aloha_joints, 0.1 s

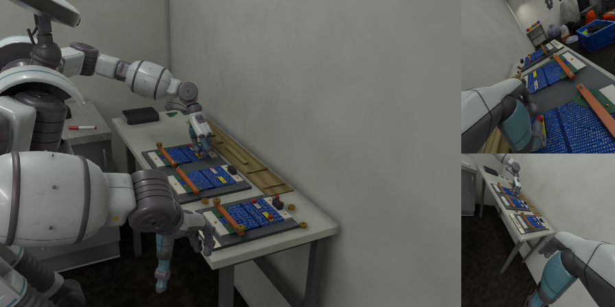R joints 97 132 -86 134 120 -46 -47, 297 -532 195, 0 0 -100, 83 56 0, 119, tips 21 -14 152, 30 130 154, 6 130 155. L joints 100 65 -93 96 117 -50 -64, 671 306 22, 1 -2 -100, -19 98 -3, 9, tips 24 -37 133, 26 -79 135, 9 -55 89. Torso joints 462. Base. Camera 41 -1286 824, 39 82 -42, 91 -42 2
[1.740, 1.129, -1.629, 1.681, 2.034, -0.880, -1.108, 0.08, 0.024, -0.037, 0.133, 0.026, -0.079, 0.135, 0.009, -0.055, 0.089, 1.688, 2.312, -1.493, 2.331, 2.098, -0.802, -0.826, 1.00, 0.021, -0.014, 0.152, 0.030, 0.130, 0.154, 0.006, 0.130, 0.155, 0.462, 0.000, 0.000, 0.000]

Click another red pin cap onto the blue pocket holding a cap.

[1.741, 1.133, -1.623, 1.684, 2.040, -0.887, -1.107, 0.07, 0.024, -0.037, 0.133, 0.026, -0.078, 0.135, 0.009, -0.055, 0.091, 1.687, 2.311, -1.493, 2.330, 2.097, -0.802, -0.825, 1.00, 0.021, -0.014, 0.152, 0.030, 0.130, 0.154, 0.006, 0.130, 0.155, 0.462, 0.000, 0.000, 0.000]
